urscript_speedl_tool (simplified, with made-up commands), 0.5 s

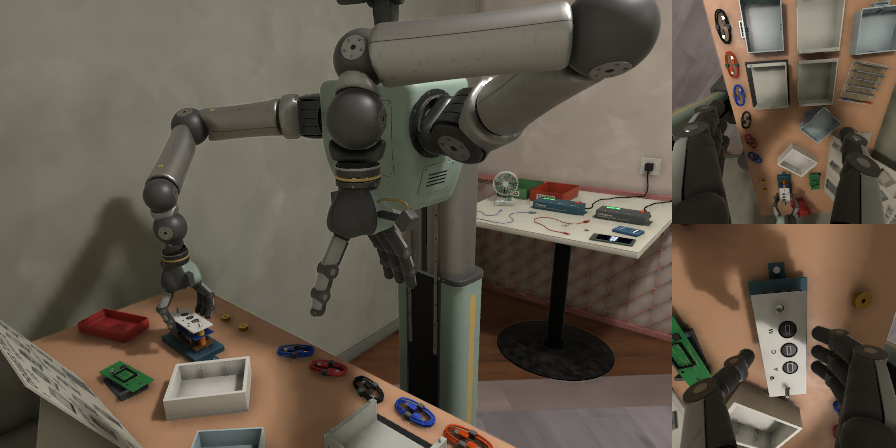R -394 562 1072, 2 100 3, 70 -4 71, 66, tips 0 -44 145, 23 40 147, 0 40 146, -23 40 146. L 21 296 626, 0 100 -1, -79 -1 -61, 126, tips 0 76 145, 23 -74 147, 0 -74 147, -23 -74 147. Base. Camera 645, -2 30 95, 100 5 0

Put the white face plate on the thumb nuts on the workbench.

right: speedl(in_tool([-0.002, 0.001, 0.000, 0.00, 0.00, 0.00]), a=5)
right: rq_move(154)
right: set_thumb([0.000, 0.021, 0.000])
right: set_index([0.000, -0.016, 0.002])
right: set_middle([0.000, -0.016, 0.001])
right: set_ring([0.000, -0.018, 0.000])
left: speedl(in_tool([0.000, 0.000, 0.000, 0.00, 0.00, 0.00]), a=5)
left: rq_move(0)
left: set_thumb([0.000, 0.000, 0.000])
left: set_index([0.000, 0.000, 0.000])
left: set_middle([0.000, 0.000, 0.000])
left: set_ring([0.000, 0.000, 0.000])
set_base([0.000, 0.000, 0.000])
